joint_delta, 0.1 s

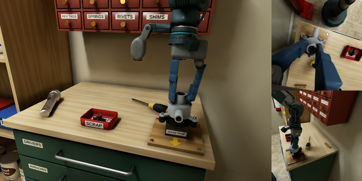R joints 49 48 81 -4 60 -24, 413 -471 120, -15 8 -98, 39 92 2, 28. Torso joints 327. Camera 15 -307 284, 93 -13 -34, -13 -99 3

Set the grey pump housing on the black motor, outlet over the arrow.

R499502496499504500491
